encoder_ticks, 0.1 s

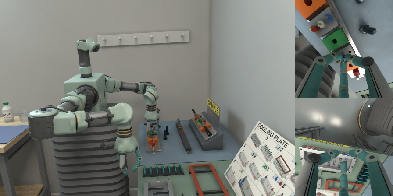R joints 72 101 -76 132 -122 103 108, 259 -463 985, 0 0 -100, 31 95 0, 30, tips 0 -22 147, 20 12 147, -20 12 147. L joints 75 27 -86 122 -141 116 55, 379 74 916, -2 0 -100, 100 0 -2, 7, tips 0 11 146, 12 -6 146, -9 -5 146. Torso joints 400. Base. Camera 347 -1332 1502, 1 97 -25, 100 -2 -6
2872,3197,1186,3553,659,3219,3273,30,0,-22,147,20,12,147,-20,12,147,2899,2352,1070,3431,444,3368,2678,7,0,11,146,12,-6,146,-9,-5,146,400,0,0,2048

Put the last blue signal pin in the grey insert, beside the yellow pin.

2872,3197,1186,3554,659,3219,3274,30,0,-22,147,20,12,147,-19,12,147,2891,2351,1064,3428,435,3361,2680,0,0,1,141,-2,3,138,4,1,138,400,0,0,2048
